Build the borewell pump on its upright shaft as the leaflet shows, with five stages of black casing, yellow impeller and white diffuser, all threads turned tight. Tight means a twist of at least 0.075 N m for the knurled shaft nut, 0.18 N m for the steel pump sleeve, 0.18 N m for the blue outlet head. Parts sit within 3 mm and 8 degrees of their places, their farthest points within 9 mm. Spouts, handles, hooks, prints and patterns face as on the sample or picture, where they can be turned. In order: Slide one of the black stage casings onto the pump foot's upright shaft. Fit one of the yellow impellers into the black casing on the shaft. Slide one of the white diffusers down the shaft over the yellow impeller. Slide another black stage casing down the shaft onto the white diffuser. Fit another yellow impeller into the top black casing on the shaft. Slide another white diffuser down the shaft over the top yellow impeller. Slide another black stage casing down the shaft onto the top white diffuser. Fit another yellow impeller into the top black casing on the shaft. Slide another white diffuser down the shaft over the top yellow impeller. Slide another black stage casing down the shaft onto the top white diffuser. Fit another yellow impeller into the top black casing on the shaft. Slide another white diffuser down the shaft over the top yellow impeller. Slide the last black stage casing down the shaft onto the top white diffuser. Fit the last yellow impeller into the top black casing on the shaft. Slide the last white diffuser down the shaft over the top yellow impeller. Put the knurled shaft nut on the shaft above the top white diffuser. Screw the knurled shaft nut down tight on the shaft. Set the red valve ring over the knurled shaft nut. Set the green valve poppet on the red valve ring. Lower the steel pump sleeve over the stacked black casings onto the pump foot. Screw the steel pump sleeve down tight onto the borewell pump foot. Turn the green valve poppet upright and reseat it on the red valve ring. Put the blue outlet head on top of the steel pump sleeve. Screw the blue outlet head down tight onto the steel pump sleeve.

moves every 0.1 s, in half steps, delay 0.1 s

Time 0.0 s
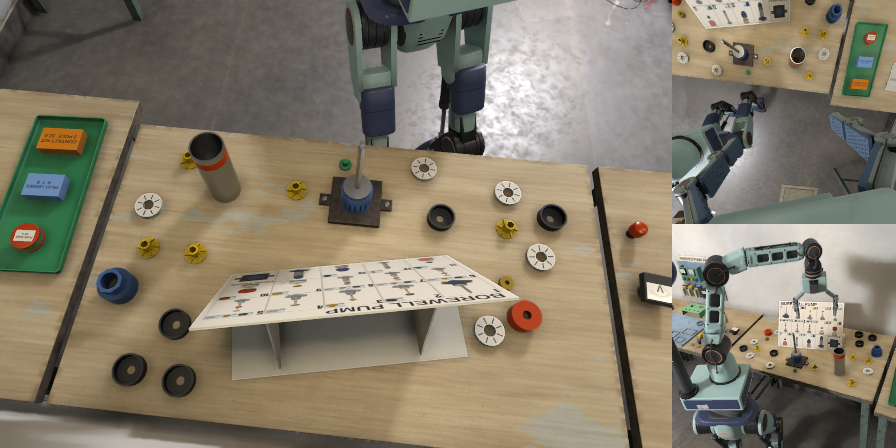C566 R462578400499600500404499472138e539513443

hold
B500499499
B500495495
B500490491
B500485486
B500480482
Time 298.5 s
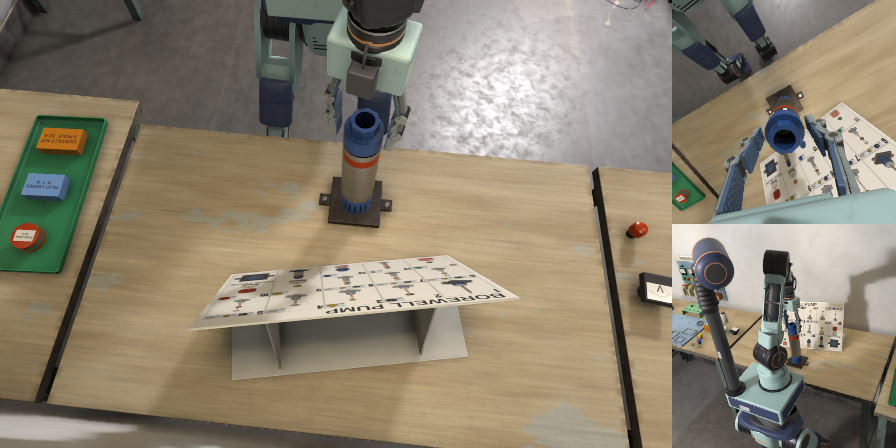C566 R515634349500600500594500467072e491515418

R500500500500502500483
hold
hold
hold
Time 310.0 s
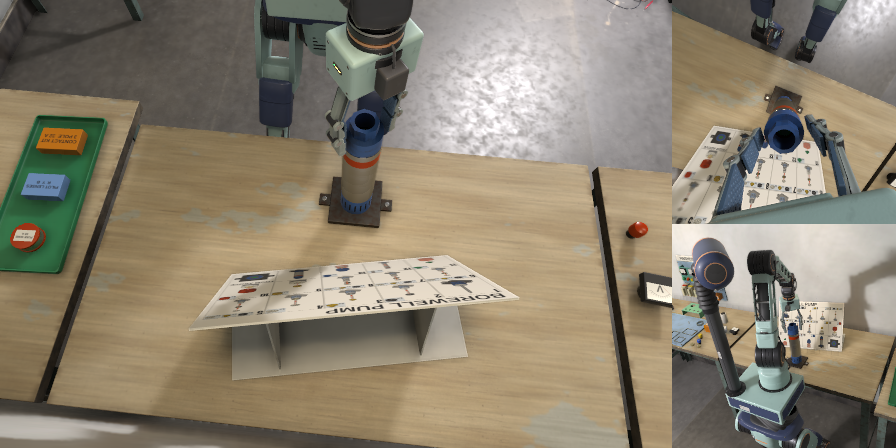C566 R515635349500600500584500555073e504514420

R500500500500392500500
R500500500498390499500
R499500502498388499500
R499500502500388500500
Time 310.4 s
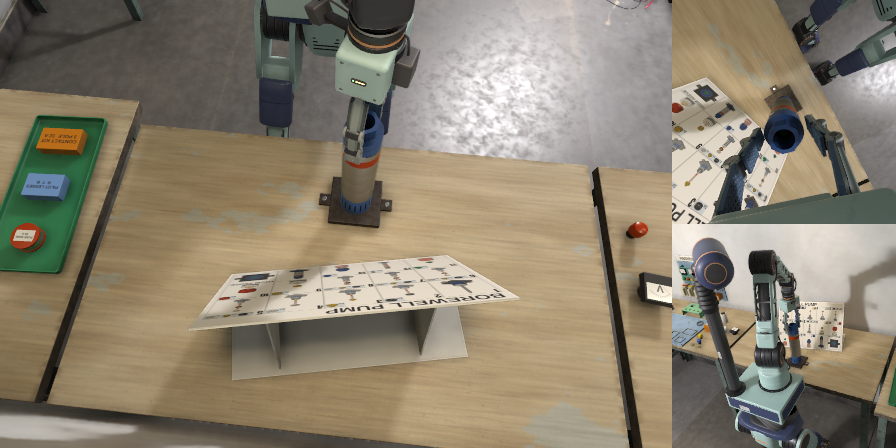C566 R515635349500600500517500598073e503514420

R500500500500392500500
R501500498500390500500
R500500500500388500500e485500496
R500500500501390498500
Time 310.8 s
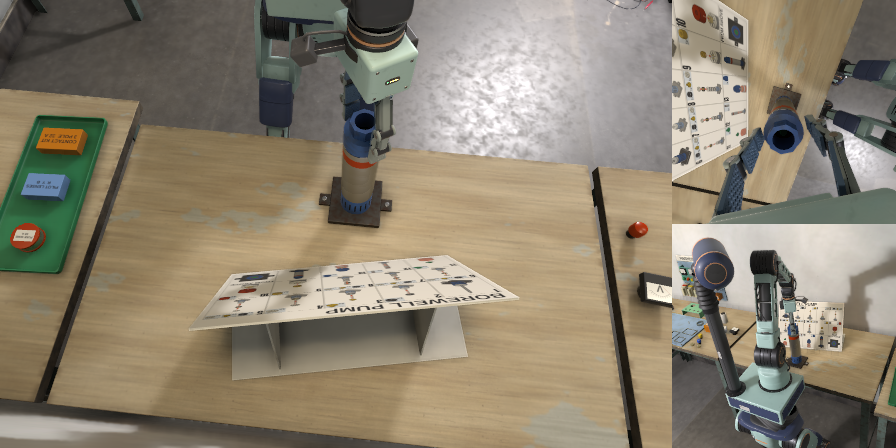C566 R515635349500600500439500579073e500514420

R498500499501390498500
R500500500500390500500
R500500500500388500500
R500500500500388500500
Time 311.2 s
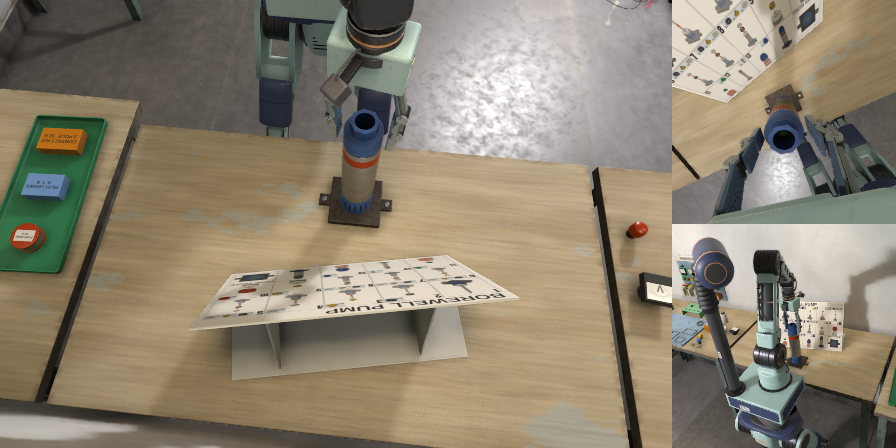C566 R515635349500600500400500508073e498514419

R500500500500392500500
R499500502500390500500
R500500500501390498500
R500500500501390498500
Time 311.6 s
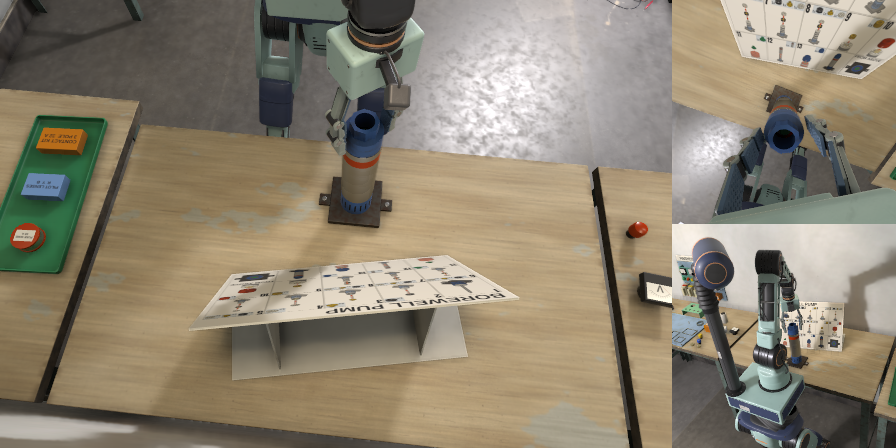C566 R515635349500600500426500433073e497514419

R500500500500390500500
R500500500500390500500
R500500500500390500500
R500500500500390500500
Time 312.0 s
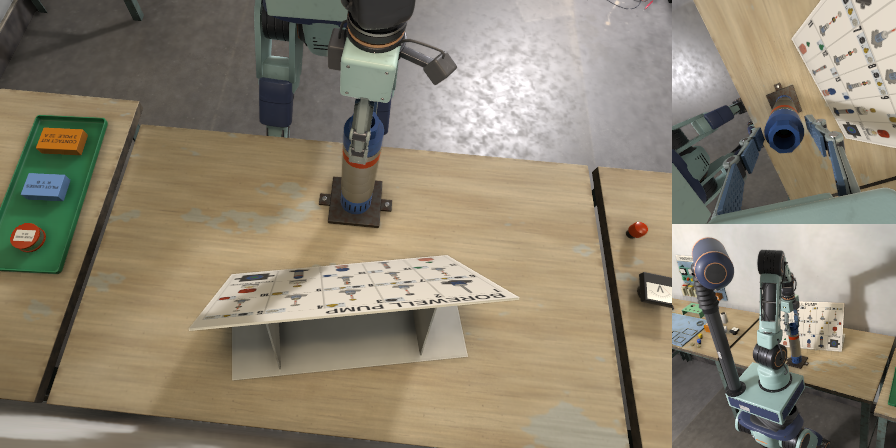C566 R515635349500600500500500400073e495514418

R499500502501388498500
R500500500501390498500
R500500500498392499500
R500500500498398499500
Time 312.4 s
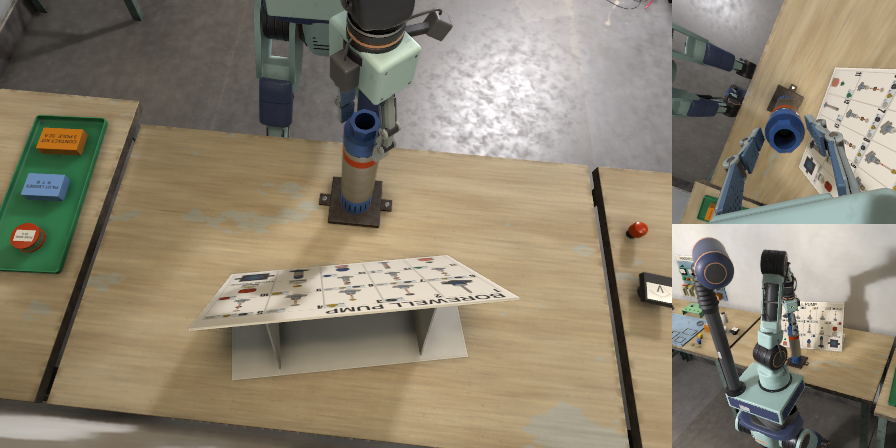C566 R515635349500600500574500433073e492514418

R500500500500436500500
hold
hold
R500500500500500500500
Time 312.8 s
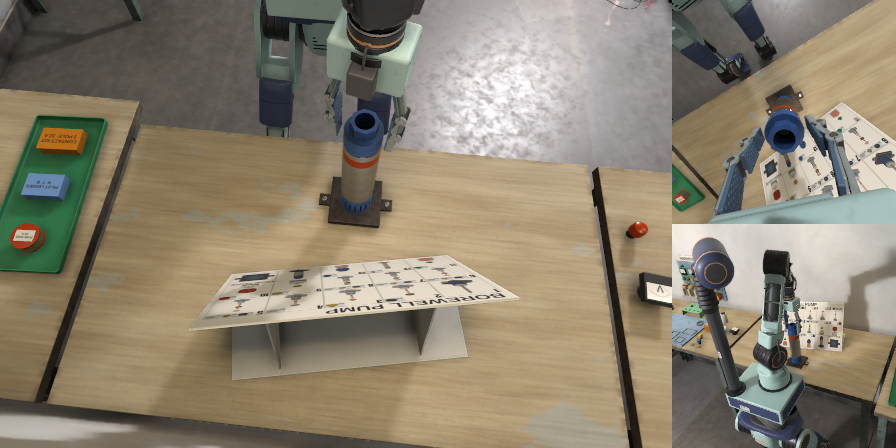C566 R515635349500600500594500466073e491515418

hold
hold
R500500500500500500482
hold
hold
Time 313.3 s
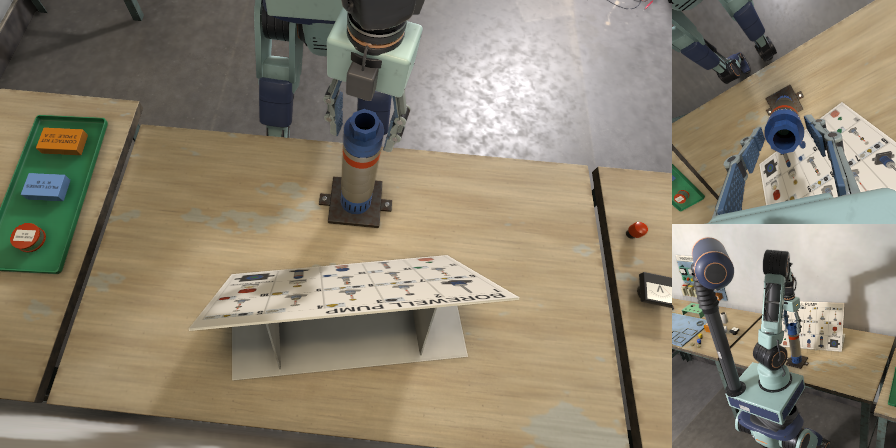C566 R515635349500600500594500466062e491515418

hold
hold
hold
R499500502500508500495
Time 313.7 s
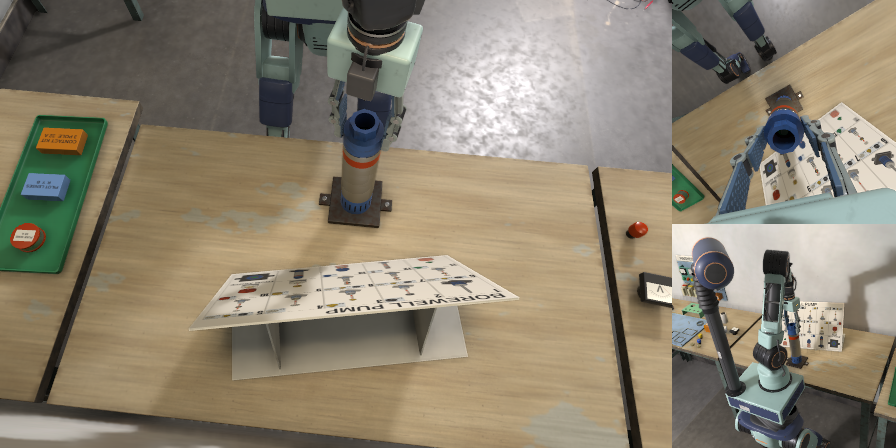C566 R515635349500600500594500466059e491515418

R499500502500546500500
R499500502500588500500
R499500502500606500500
R499500502500610500500
